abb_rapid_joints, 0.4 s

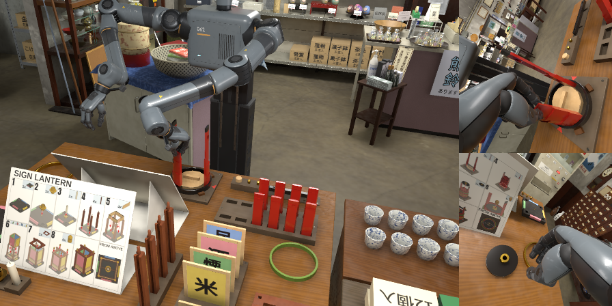R joints 36 98 -74 126 24 -46 97, 495 -372 208, 0 0 -100, 94 -34 0, 17, tips 17 30 123, 25 64 125, 6 63 125, -13 40 67. L joints 77 12 -80 45 115 -109 -165, 521 13 188, -21 -27 -94, 88 -47 -7, 1, tips 17 -38 123, 24 -57 125, 6 -56 124, -14 -43 57. Torso joints 801. Base. Camera 1619 616 938, -81 -29 -51, -36 93 4
T_ROB_R: MoveAbsJ [35.7,98.2,-74.0,126.4,23.8,-46.2,96.8], vmax, fine, tool0;
T_ROB_R: g_MoveTo 16.6;
T_ROB_R: Set_thumb [16.6,30.2,123.3];
T_ROB_R: Set_index [25.0,63.5,124.9];
T_ROB_R: Set_middle [5.6,62.9,124.7];
T_ROB_R: Set_ring [-13.1,40.0,66.7];
T_ROB_L: MoveAbsJ [77.1,12.3,-80.3,45.5,114.7,-109.0,-165.0], vmax, fine, tool0;
T_ROB_L: g_MoveTo 1.5;
T_ROB_L: Set_thumb [17.1,-38.4,123.5];
T_ROB_L: Set_index [24.3,-56.6,125.0];
T_ROB_L: Set_middle [5.6,-56.2,124.2];
T_ROB_L: Set_ring [-13.5,-42.5,56.5];
Set_torso [801.0];
Set_base [0.0,0.0,0.0];

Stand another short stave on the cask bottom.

T_ROB_R: Set_thumb [16.6,30.2,123.1];
T_ROB_R: Set_index [25.4,64.2,125.3];
T_ROB_R: Set_middle [5.6,63.0,124.7];
T_ROB_R: Set_ring [-13.2,40.0,66.8];
T_ROB_L: MoveAbsJ [76.3,12.8,-80.5,47.1,114.5,-108.3,-164.5], vmax, fine, tool0;
T_ROB_L: g_MoveTo 0.0;
T_ROB_L: Set_thumb [21.5,-67.7,109.6];
T_ROB_L: Set_index [23.3,-39.4,117.9];
T_ROB_L: Set_middle [5.6,-42.5,117.1];
T_ROB_L: Set_ring [-13.4,-42.2,56.9];
